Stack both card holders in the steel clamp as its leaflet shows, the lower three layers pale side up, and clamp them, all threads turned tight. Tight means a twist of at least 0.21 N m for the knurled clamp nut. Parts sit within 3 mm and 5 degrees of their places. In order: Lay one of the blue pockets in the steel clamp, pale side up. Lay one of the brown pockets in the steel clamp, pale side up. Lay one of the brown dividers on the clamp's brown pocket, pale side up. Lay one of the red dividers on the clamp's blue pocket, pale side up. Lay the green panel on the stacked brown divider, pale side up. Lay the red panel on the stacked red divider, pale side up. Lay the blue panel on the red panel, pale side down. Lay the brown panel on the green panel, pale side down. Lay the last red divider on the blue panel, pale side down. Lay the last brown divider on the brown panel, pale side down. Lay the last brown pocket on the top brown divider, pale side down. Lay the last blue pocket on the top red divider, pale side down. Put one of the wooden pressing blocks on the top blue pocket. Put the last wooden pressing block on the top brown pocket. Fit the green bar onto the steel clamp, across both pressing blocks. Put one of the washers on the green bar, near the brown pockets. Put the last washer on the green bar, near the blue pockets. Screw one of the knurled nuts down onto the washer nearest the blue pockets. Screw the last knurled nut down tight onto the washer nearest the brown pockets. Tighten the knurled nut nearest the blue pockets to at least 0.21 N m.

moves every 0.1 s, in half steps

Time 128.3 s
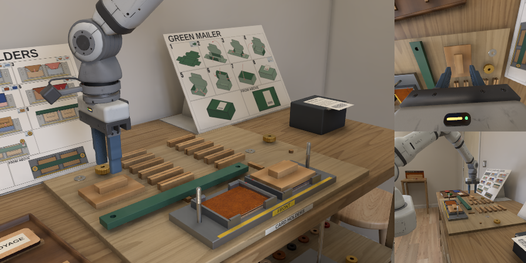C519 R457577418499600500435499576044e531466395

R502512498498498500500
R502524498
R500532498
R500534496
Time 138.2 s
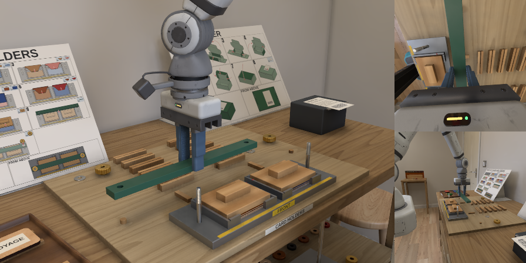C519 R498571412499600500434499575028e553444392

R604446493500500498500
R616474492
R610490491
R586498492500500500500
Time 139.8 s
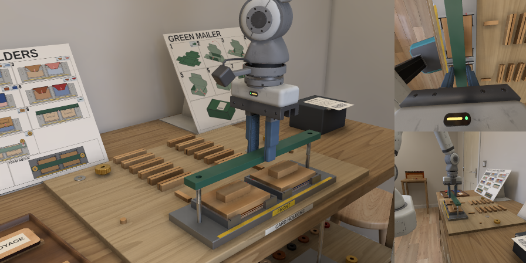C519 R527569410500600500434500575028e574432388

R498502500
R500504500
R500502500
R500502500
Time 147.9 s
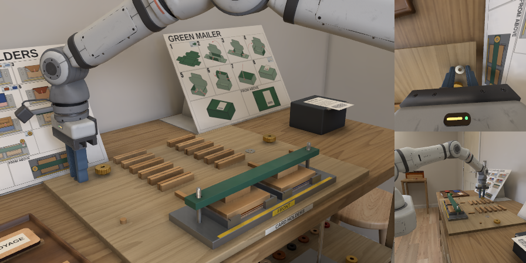C519 R437590434499600499435500576022e519496405

R502502498
hold
hold
R500484500
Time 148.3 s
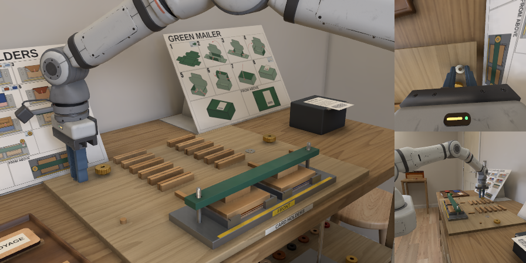C519 R437590433500600499435500576022e519496405

R502462498
R513424491
R531400478
R559408456
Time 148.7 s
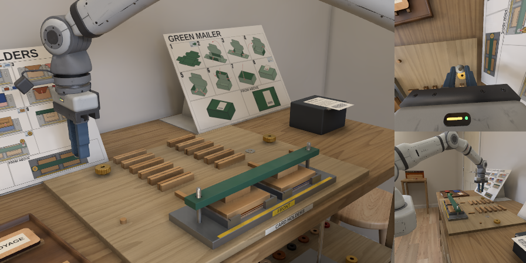C519 R442573430499600500435500576022e523484403

R584440434
R597470423
R605490421500498498500
R607498419
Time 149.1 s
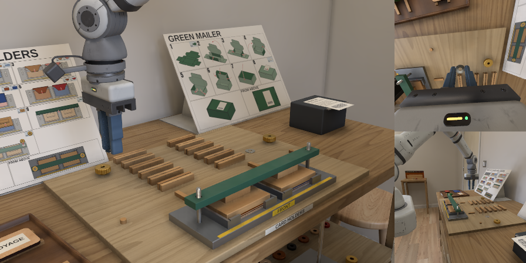C519 R463568414499600500434499575022e536459394

R607500419
R605500419
R605500419
R601500421
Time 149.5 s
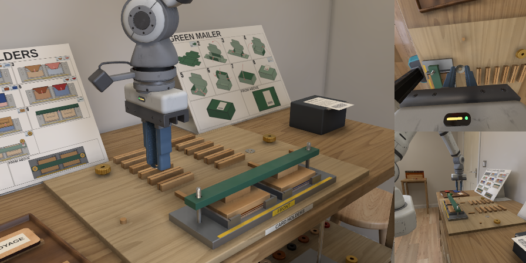C519 R486567397499600500434499575022e550445384

R591500428
R570500445
R548502465
R523508482498500500500
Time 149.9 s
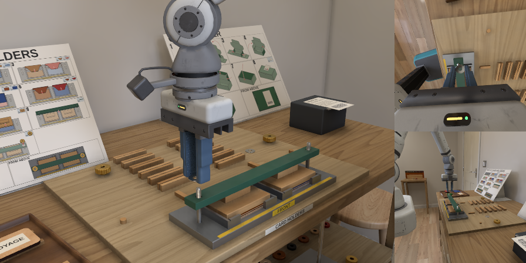C519 R500568386499600500434500575022e559438379

R508514493
hold
R500504500
hold
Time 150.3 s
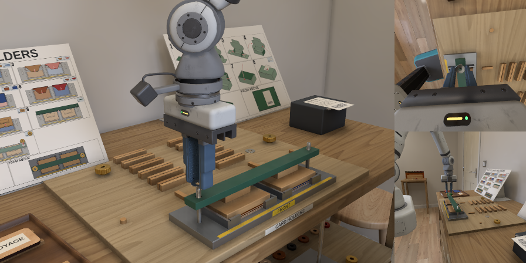C519 R500570386499600499434500575022e559438378

hold
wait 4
R498502500
R498504502
R500506500
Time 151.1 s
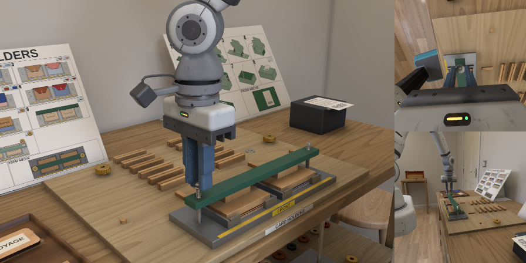C519 R500570386499600499434500575022e558439379

R500504500
R500504500
R500504500
R500506500
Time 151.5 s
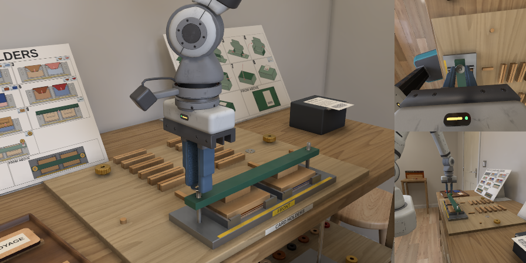C519 R500571386499600499434500575022e557439379

R500506500
R500506500
R500508500
R500508500
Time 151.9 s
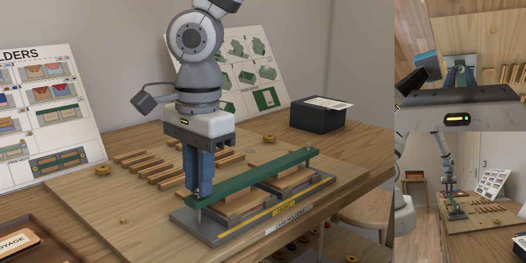C519 R500573386499600499434500575022e556440379

R500506500
R500506500
R500506500
R500506500
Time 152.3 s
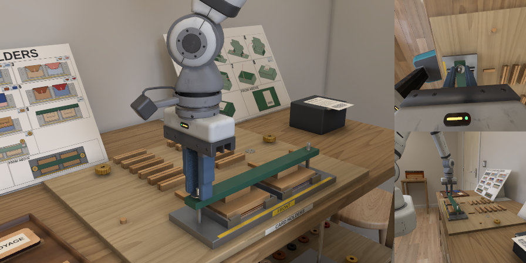C519 R500574386499600499434500575022e555441379

R500504500
hold
hold
R500500500500500500513
hold
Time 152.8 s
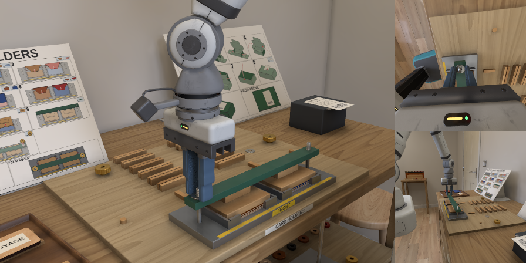C519 R500575386499600499434500575023e555441379

hold
hold
R500496500
R500482500
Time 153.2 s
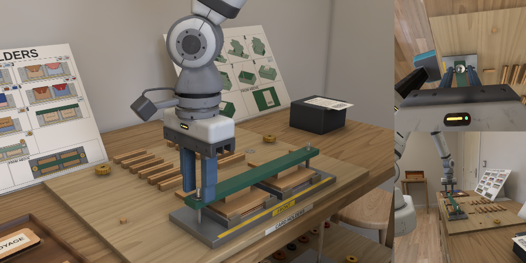C519 R500574386499600499434500575035e555441379

R502468502500502500500
R507466516500514500500
R512470533502530500500
R522482565500554500500
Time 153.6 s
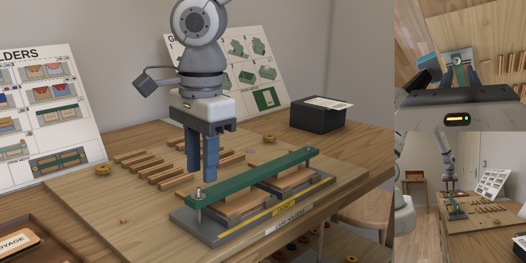C519 R501567391499600500447500585035e560438380

R534494592500578500500
R542500609500594498500
R542500615500600498500
R544500615502600500500
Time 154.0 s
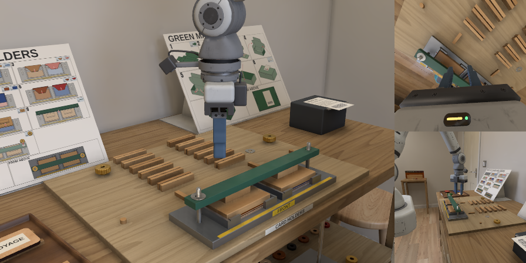C519 R510567415500600499515501599035e564437390

R544500617502600500500
R544500617500602500500
R542504617500602498500
R542514617502600498500
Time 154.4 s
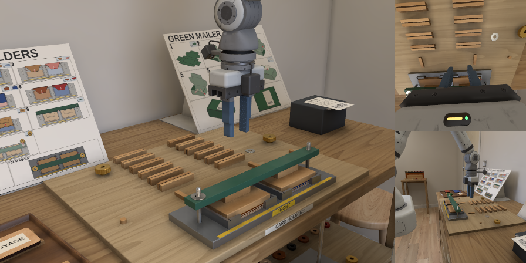C519 R519568440500600499579501561035e568439402

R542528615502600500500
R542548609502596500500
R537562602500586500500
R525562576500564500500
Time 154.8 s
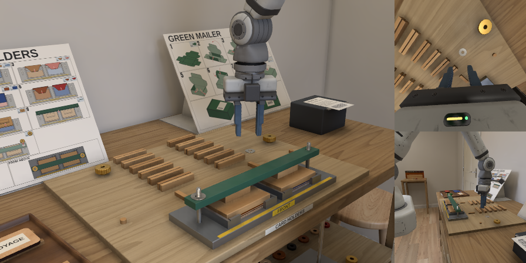C519 R528579463499600499600501498035e567446418

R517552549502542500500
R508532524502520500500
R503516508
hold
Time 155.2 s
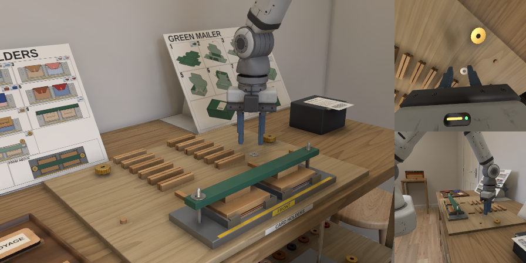C519 R529585468499600499599500484035e566452425

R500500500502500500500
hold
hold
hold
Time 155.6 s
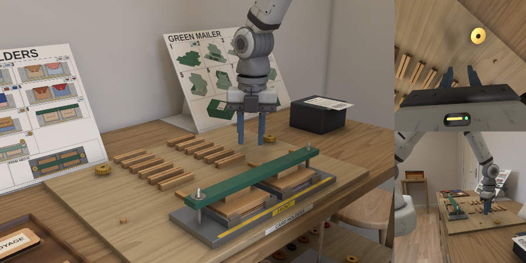C519 R529585468499600500599501484035e566452425

hold
hold
R505498488500504500500
R510496471500510500500
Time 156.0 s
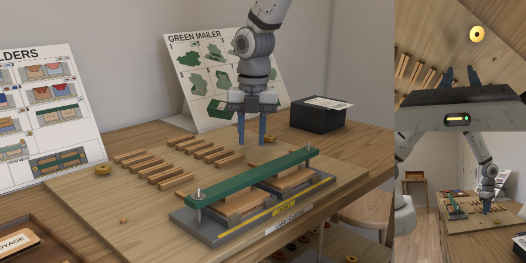C519 R530585466499600500598501482035e566451424

R519496449500518500500
R524498436500524500500
R519500449500520500500
R512500469500510500500
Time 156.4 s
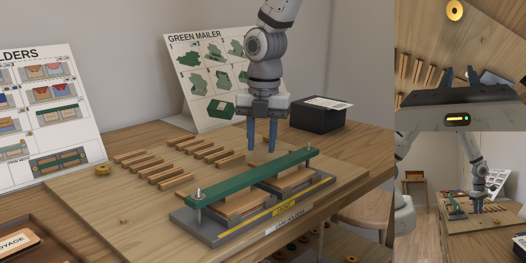C519 R534584455499600500595501468035e567447419

R505500488498504500500
hold
R500500500
hold
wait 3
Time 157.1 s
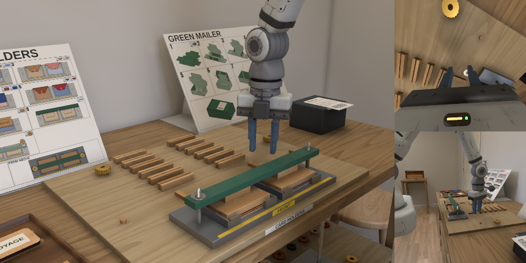C519 R534584454499600500595500467035e568446418

R502500496500506500494
R503498492502516500500
R505498482502536500500
R508498473500552498500
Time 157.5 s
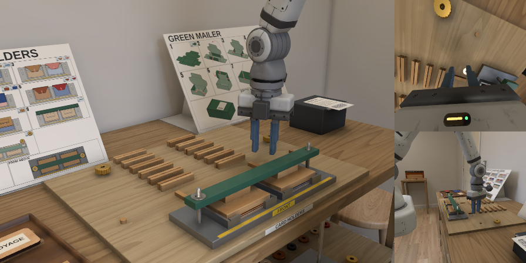C519 R535584452499600500589501455029e568446417

R510500471500556500500
R508500475500550500500
R507500483498534500500
R503500492500518500500
